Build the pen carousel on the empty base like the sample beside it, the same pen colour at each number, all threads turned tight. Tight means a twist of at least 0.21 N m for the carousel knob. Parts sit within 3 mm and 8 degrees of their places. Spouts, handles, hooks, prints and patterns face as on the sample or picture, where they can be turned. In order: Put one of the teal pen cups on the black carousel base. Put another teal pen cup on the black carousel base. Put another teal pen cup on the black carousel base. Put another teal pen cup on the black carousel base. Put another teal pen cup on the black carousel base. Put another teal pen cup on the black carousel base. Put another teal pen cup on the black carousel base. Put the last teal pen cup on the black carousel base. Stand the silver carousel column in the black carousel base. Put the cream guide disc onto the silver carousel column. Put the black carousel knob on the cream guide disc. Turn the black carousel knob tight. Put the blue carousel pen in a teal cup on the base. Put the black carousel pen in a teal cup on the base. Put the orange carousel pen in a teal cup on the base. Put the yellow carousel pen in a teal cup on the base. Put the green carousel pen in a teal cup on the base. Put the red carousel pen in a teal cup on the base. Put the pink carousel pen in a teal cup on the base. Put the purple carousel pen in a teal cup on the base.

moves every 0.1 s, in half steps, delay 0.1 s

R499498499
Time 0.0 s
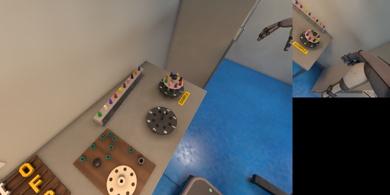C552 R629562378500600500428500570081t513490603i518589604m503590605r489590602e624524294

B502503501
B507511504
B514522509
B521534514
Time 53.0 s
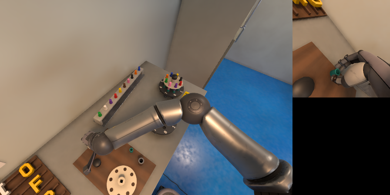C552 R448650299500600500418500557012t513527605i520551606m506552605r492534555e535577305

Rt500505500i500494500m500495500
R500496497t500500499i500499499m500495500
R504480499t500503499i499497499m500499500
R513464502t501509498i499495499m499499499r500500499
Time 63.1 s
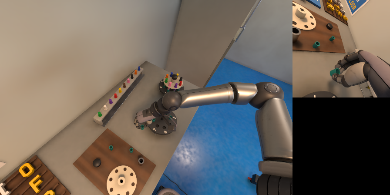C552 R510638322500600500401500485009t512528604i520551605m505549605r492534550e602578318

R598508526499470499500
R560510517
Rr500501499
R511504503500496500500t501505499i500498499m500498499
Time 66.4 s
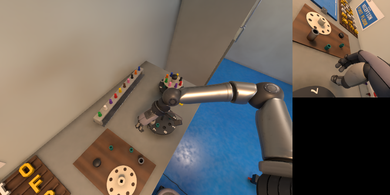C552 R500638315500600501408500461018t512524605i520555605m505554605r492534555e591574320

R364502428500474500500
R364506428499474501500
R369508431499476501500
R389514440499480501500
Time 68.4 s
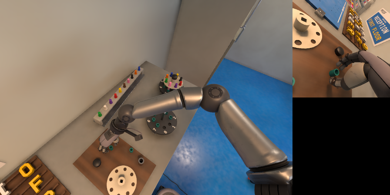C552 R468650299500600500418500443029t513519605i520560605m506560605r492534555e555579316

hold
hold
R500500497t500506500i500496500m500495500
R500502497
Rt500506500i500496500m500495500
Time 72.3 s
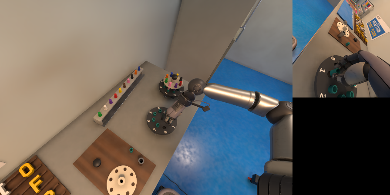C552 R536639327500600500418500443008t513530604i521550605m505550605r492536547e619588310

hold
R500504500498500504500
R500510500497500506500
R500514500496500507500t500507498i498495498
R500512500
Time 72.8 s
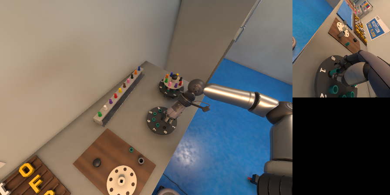C552 R536641327498600499418497443008t513529604i520550605m505550605r492536547e619588310

R499510499
R499512499
R499514499
R499514499
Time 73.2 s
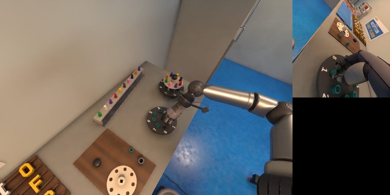C552 R536642327496600498418496443008t513529604i519550605m504549605r492536547e619588310

hold
hold
hold
R499500499
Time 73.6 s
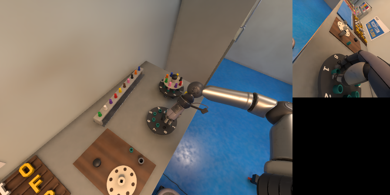C552 R536644327496600498418496443008t513529604i519550605m504549605r492536547e619588310

hold
hold
R499502499t501504499i500498499m500498499
Rt500499500i500499500m500499500
Rt500499500i500502500m500502500
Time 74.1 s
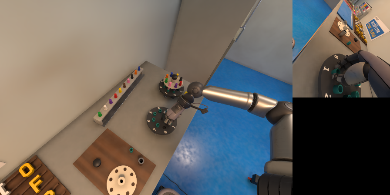C552 R536644327496600498418496443009t513528605i520550605m504550605r492536547e619588310

R499500499t500497500i500503500m500503500
R500488497t500497500i500504500m500504500
R498474489
R491460464501500499500t500498500i500501500m500502500r500499503
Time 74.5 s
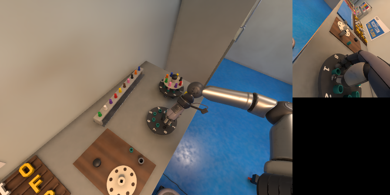C552 R536642327496600498418496443017t512524605i520554605m504554605r492536547e619588310

R479456440i500501500r500498505
R453460418m501501500r500498505
R427468407501500499500r500499505
R398482409501500499500
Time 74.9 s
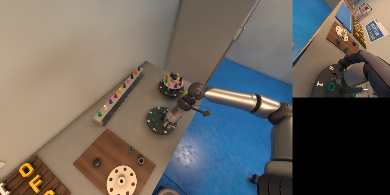C552 R531637317497600499418497443018t512524605i520555605m505555605r492534553e619588310

R380494416500500497500
R368504427500500497500r500500501e377442553
R362510435r500500501e360448547
R360516439501500499500
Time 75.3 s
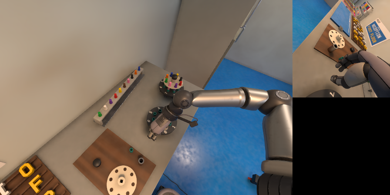C552 R512636306499600499418499443018t512524605i520555605m505555605r492534555e602579318

R366522442
R387526450
R415528462
R448520477
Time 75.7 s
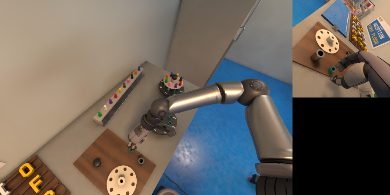C552 R494640298500600500418500443018t512524605i520555605m505555605r492534555e582574321

R473512489
hold
hold
hold
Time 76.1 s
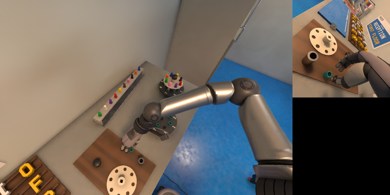C552 R490642297499600500418499443018t512524605i520555605m505555605r492534555e578574321

R500498497501500499500
hold
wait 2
R501512499t500496500i500504500m500504500
R501524499t500495500i500505500m500505500
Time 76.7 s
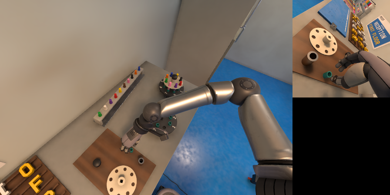C552 R490642297500600500418500443019t512524605i520555605m505555605r492534555e577574321

R501534499
R499538499
R499534499i500501500m500501500
R499528499
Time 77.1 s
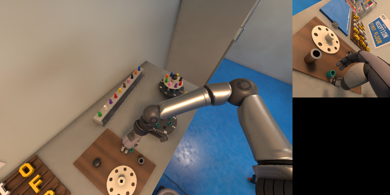C552 R491647297500600500418500443028t512519605i520560605m505560605r492534555e576576321

hold
R500508497
hold
hold
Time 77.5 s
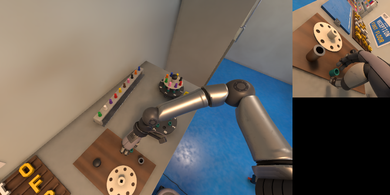C552 R490650297500600500418500443028t512519605i520560605m505560605r492534555e575577321

hold
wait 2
R501500499t500506500i500496500m500495500
R501502499
Ri500496500m500495500
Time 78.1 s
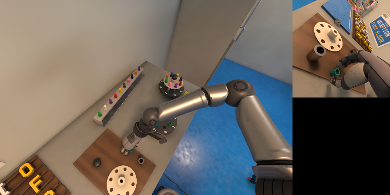C552 R491650297500600500418500443021t512523605i520557605m505556605r492534555e575577321

Rt500504500i500496500m500495500
Rt500504500i500496500m500495500
Rt500504500i500496500m500494500
Rt500505500i500496500m500494500
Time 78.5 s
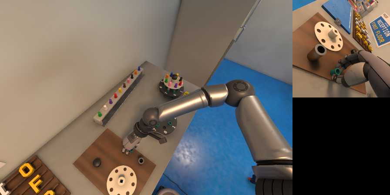C552 R491650297500600500418500443012t513527605i520553605m505551606r492534555e575577321

R500496497t500501500i500496500m500494500
R501480499500498500500t500502499i500499500m500498499
R510462505500492500500t501507498i500499499m500497498r500500499
R533444521500482500500t501512496i499498498m499496497r500500497
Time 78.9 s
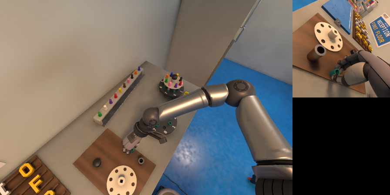C552 R491648297500600500419500442010t513527605i520551605m506549606r492534555e576576321

R560434540500472500500i499497499
R589436559500464500500t500509497i499496499
R608444571500460500500t500508498m500495498r500500498
R618456579500456500500r500500498e594520489
